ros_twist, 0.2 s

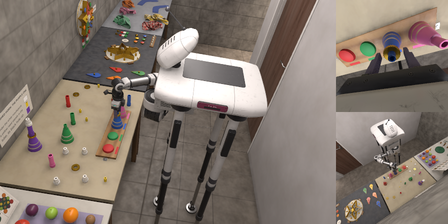R 493 -171 124, 0 0 -100, -6 -100 0, 60. Base. Camera 148 1165 1301, 1 -77 -63, -99 -12 12

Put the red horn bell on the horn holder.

twist: {linear: {x: 0.000, y: 0.000, z: 0.044}, angular: {x: 0.00, y: 0.00, z: 0.00}}
gripper: {position: 0.060}
cmd_vel: {linear: {x: 0.000, y: 0.000}, angular: {z: 0.00}}
